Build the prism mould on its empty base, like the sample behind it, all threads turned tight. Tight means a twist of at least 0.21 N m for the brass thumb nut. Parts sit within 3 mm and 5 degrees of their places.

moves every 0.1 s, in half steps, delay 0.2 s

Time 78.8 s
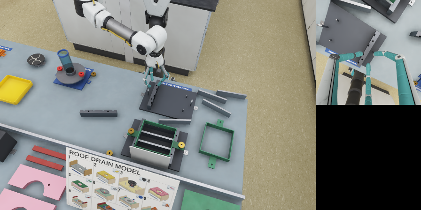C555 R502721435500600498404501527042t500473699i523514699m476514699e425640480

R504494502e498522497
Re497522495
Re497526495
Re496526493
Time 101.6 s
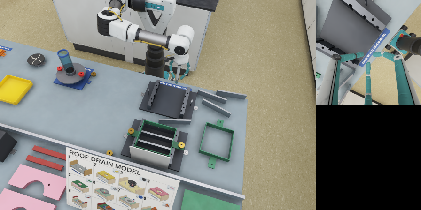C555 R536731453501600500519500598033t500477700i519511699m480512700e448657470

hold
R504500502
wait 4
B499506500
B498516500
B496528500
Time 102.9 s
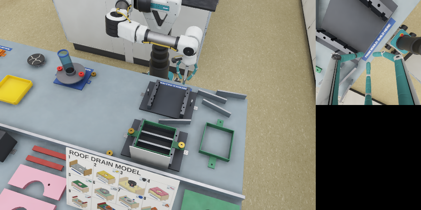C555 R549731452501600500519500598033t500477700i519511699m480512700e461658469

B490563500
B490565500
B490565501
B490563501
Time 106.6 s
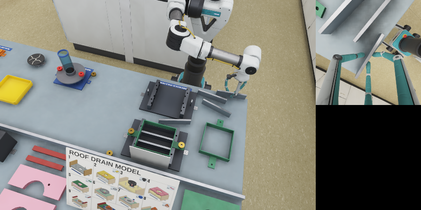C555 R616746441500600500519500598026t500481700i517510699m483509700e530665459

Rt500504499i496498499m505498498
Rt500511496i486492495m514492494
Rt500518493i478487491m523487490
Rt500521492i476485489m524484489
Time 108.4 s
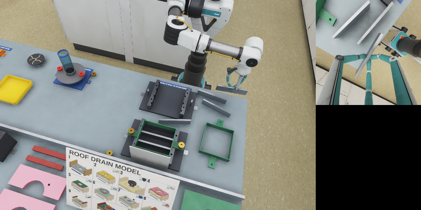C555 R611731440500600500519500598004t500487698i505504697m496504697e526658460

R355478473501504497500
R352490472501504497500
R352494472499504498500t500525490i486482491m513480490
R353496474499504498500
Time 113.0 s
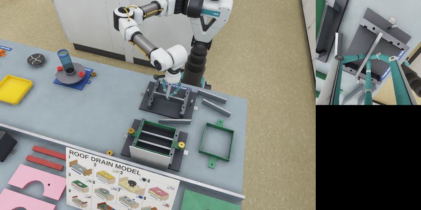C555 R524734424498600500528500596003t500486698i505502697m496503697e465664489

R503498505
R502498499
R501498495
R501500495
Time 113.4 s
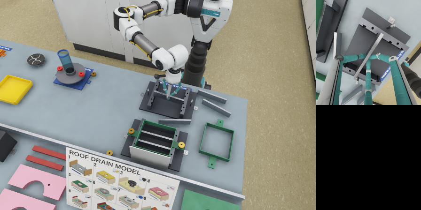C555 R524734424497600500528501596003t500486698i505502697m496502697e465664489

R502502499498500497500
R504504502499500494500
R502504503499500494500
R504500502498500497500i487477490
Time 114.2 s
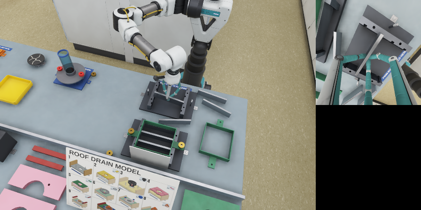C555 R524736424500600499528501596003t500486698i505502697m496502697e464666489

hold
hold
R501496502
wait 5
R504484502
R504470502
R504456502499500498500
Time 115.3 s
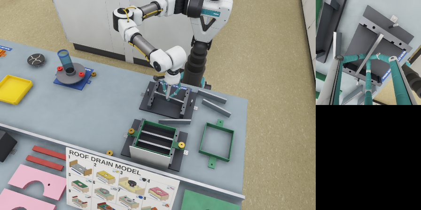C555 R524736424500600499528501596003t500486698i505502697m496502697e464666490

R503452501
R502460499498500492500
R501472497497500488500
R500484500497500488500
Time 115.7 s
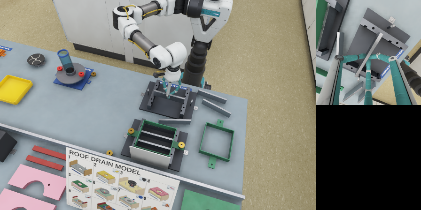C555 R524730424501600499528501596003t500486698i505502697m496502697e464664490

R500488500498500492500t500534484
R503490501498500497500
hold
hold
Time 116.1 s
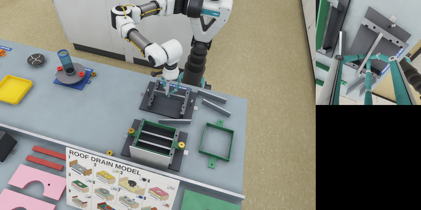C555 R524728423507600497528500596003t500486698i505502697m496502697e461664492

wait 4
R501504506499502487500
R500512512499504475500
R497516511499504475500
R498512508
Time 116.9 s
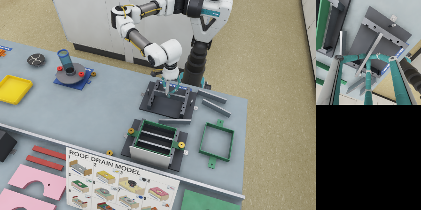C555 R525728423509600497528500596003t500486698i505502697m496502697e461665493

R503506501
R502500496
R501496495
R499496494
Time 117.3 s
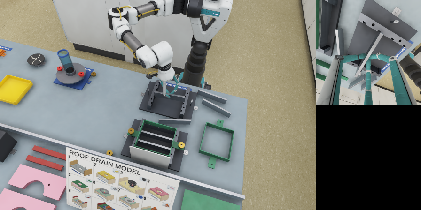C555 R525731424520598497530497595003t500486698i505502697m496502697e457670497

R501496497500500504500
R501498502501500506500
R503498505502500511500
R504500507503500512500
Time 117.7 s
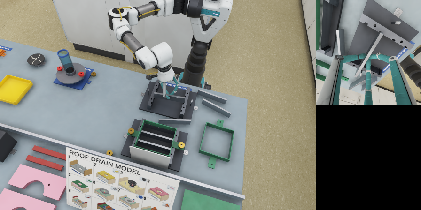C555 R524732423519598497530497595003t500486698i505502697m496502697e458670496

R505500509503500512500
R507500508502500511500m511477490e510488489
R505498504e506492494
R503498501500500504500e504496495
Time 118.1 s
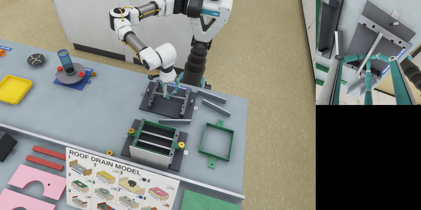C555 R524733424513599499530497595003t500486698i505502697m496502697e459668494

R501498495e504498495
R500498493501500502500
R502498499501500502500
R503498505
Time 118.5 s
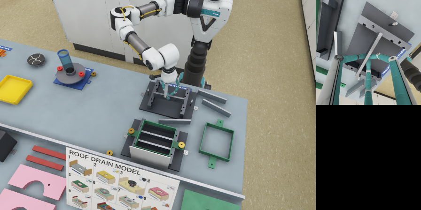C555 R524734424510600499530498595003t500486698i505502697m496503697e460667493

R503498510
R503498510
R503502505498500497500
R503504501499500494500
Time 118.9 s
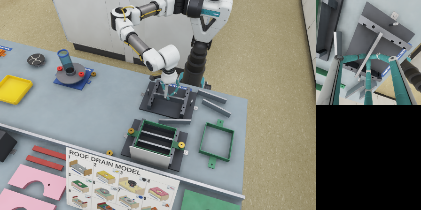C555 R524734424509600500530497595003t500486698i505502697m496503697e461667493

R503504501499500494500
hold
hold
R503494501
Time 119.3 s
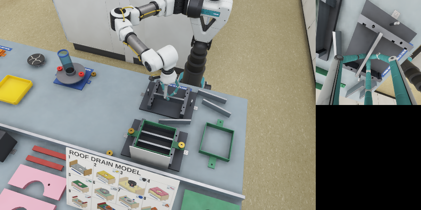C555 R524736424512599499530497595003t500486698i505502697m496502697e459668494

hold
hold
hold
hold
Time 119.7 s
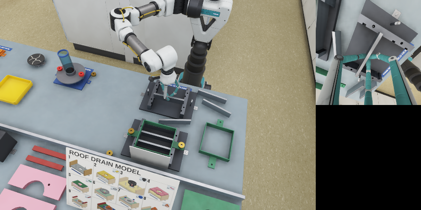C555 R524736424512599499530497595003t500486698i505502697m496502697e459669494

hold
R505494501
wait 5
R505492501499500503500
R505490501500500504500
R505490501501500506500
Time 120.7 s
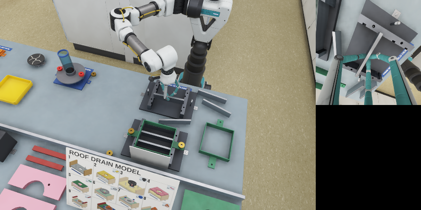C555 R524736424512599499530497595003t500486698i505502697m496502697e460668494

R505492501502500508500
R505502501
R505512501500500504500
R505524501
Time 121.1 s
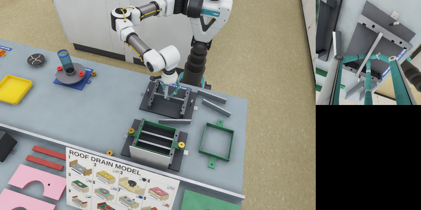C555 R524735424508600500530497595003t500486698i505502697m496502697e461667492

R505530501
R504528502
R503522501t500527489i489484493m511488494
R503512501t500509497i496494498m503494498
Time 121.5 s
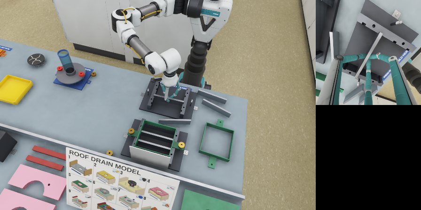C555 R524740424507600500530498595003t500486698i505502697m496502697e462669491

Rt500499500i501500500m499500500
R504496502t500498500i501500500m499500500
Rt500498500i502500500m498500500
R501496502501500502500t500499500i502500500m498500500
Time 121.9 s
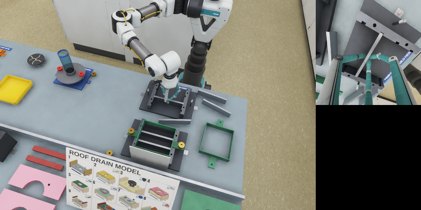C555 R524743424507600500530498595007t500484698i506503698m496504698e462670491

R501498502t500497500i503501500m497501500
Ri503501499m497501499
Rt500499500
Rt500502500i501501500m498501500
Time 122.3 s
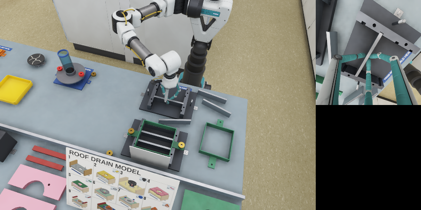C555 R524742424507600501530497595012t500481699i509504698m493505698e462670491

Rt500502500i505503501m494503501
Ri505504502m493504502
Rt500499501i505504502m494503502
hold
Rm498501501
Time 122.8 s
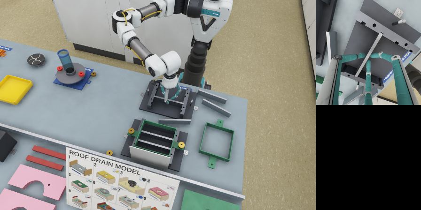C555 R524742424507600501530497595019t500482699i514507698m487508698e462670491

hold
Ri501500500
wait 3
R504486502
R507472503
R519448505
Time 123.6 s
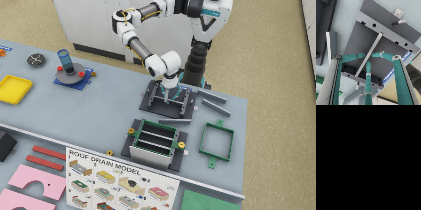C555 R524742424507600501530497595025t500481700i517509700m484510700e462670491

R537432508498502501500t500497500i502502500m497501500
R569428514499504503500t500496500i503502500m497502500
R601440523t500497500
R627460528500504504500
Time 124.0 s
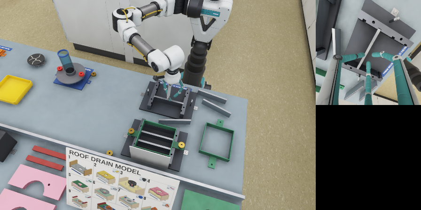C555 R528734425506600500531498595028t500479700i518510700m482510700e463667490

R637478529500506504500e571474443
R642490531500506504500e580478440
R644498532500506504500e584482442
R644500532499506503500e594484443
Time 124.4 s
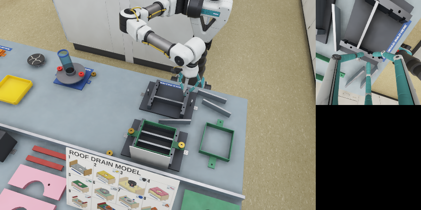C555 R549727429504600500534499594032t500477700i520511700m481511700e473661482

R640504530499508503500e599486447
R630512529499506503500e591498454
R612522526499506503500e586506460
R581530519
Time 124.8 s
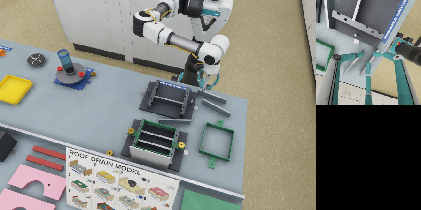C555 R574728434501600500538500593033t500477700i520511700m481511700e490657471

R552530513
R526526508
R509516504
R503508501
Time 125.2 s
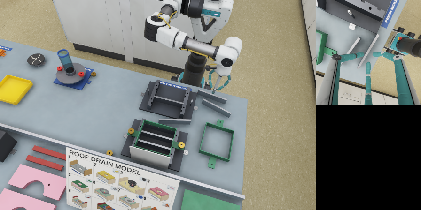C555 R588733438500600500540500592033t500477700i520511700m481511700e504659465

hold
hold
hold
hold
hold
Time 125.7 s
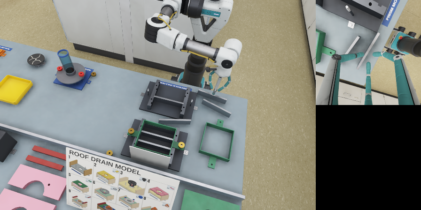C555 R588735437500600500540500592033t500477700i520511700m481511700e503660465

R501498502
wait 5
R501508502
R501518502
R500536500
R501546497
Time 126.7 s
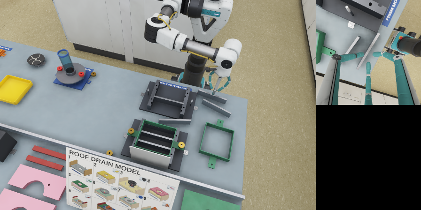C555 R588735438500600500540500592033t500477700i520511700m481511700e503660465

R501546497
R501536497
R501524497
R502514499
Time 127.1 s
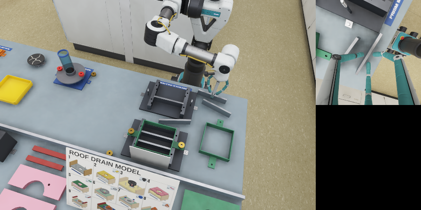C555 R588743437500600500540500592033t500477700i520511700m481511700e503664464

hold
hold
Rt500503500i497498500m502498500
Rt500505500i495497500m504497500
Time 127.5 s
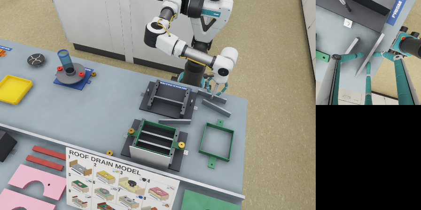C555 R588746437500600500540500592033t500477700i520511700m481511700e503666464

Rt500505500m504497500
Rt500505500i495497500m505498500
Rt500503499i496498499m504498499
Rt500511496i486492495m514492495
Rt500504500i497498500m503498500
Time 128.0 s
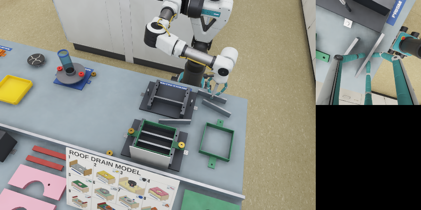C555 R588746437500600500540500592021t500483700i514508700m485508700e503666464

Rt500497501i503501501m502498501
Rt500498501i503500502m497500502
Rt500508497i489492496m510493496
Rt500520493i476485489m522486489
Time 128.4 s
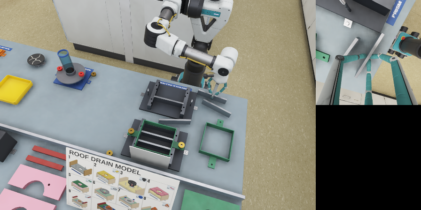C555 R588746437500600500540500592013t500485699i511507699m491507699e503666464

Rt500524490i471482485m528482485
Rt500524490i477484487m523484487
Rt500524490i477483487m522483487
Rt500523491i475483486m524484487
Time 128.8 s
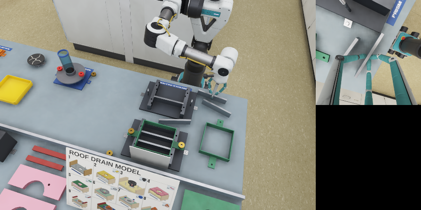C555 R587746437500600500540500592004t500487698i504505698m496505697e503666464

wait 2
R501486502
R501472502
R496444500
R485418502
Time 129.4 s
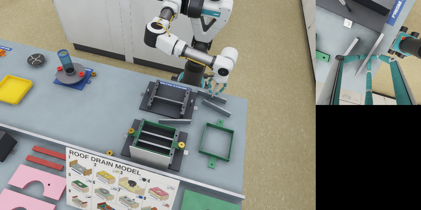C555 R587745437500600500540500592004t500488698i504505698m496505697e503666464

R456400501500498500500
R428400501499496498500
R395424500499492498500
R376450500500490496500
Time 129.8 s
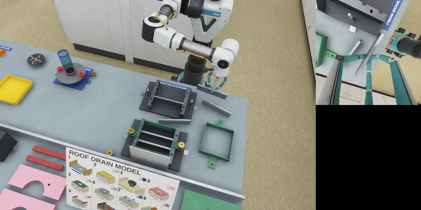C555 R583732436500600500539500592004t500488698i504505698m496505697e500660466

R363474498500490496500
R361486498498492497500
R359496499498492497500e396514579
R365500500499490498500
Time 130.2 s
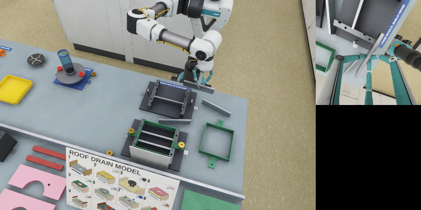C555 R561724436504600499534500594004t500488698i504505698m496505697e482658476

R378504499499492498500
R400508500499492498500
R427512500
R451514500500496500500
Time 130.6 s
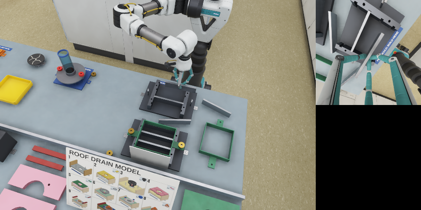C555 R535725435506600498529500596004t500488698i504505698m496505697e462662492

R475514501
R489510502
hold
R503498501498500501500
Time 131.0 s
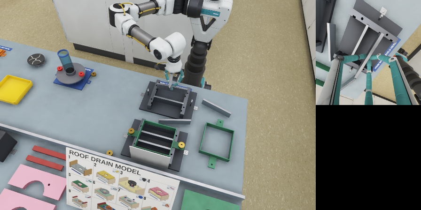C555 R528728435507600499527500596004t500488698i504505698m496505697e459664496

hold
hold
hold
hold
hold
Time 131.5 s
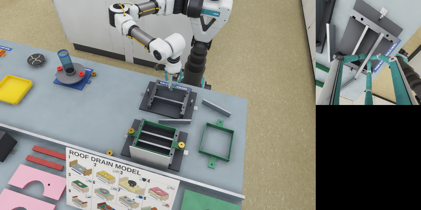C555 R528729435506600498527500596004t500488698i504505698m496505697e458664496

R504492502
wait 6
R501502502t500527489i471480483m528481483
R501508502499500498500t500528488i470480482m530480482
R501512502
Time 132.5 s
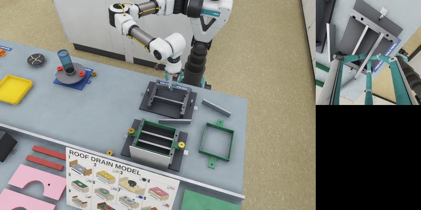C555 R528729435506600498527500596003t500488698i504505698m496505697e458664496

R503510501
R505506504i469480481
R504502507
R503496510
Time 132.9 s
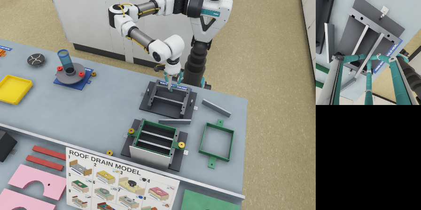C555 R528732435507600498527500596003t500488698i504505697m496505697e458666497

R503494510
R502496508499500503500
R502498503501500506500
R502500499503500512500
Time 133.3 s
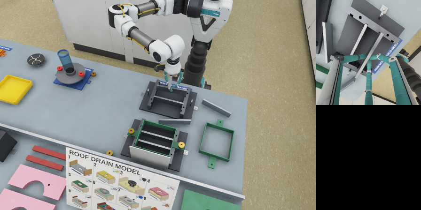C555 R528732436507600498527500596003t500488698i504505697m497505697e457666497

R501500495504500514500
R503500493503500512500
R501500495501500509500
R503500501501500506500
